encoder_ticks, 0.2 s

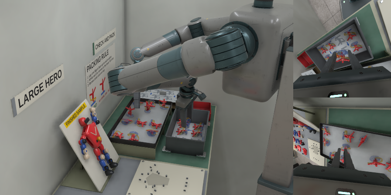R joints 76 24 -103 71 -69 65 15, 622 -75 159, -26 36 -90, 33 -84 -43, 13. L joints 65 5 -108 113 -131 71 116, 369 -136 127, 7 -26 -96, 1 97 -26, 48. Torso joints 911. Base. Camera -278 1175 907, 51 -75 -41, -82 -57 2
2911,2321,879,2860,1268,2783,2224,13,2787,2106,823,3334,556,2859,3368,48,911,0,0,2048

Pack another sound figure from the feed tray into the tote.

2952,2260,822,2873,1156,2723,2353,13,2736,1991,857,3233,633,3003,3575,44,912,0,0,2048
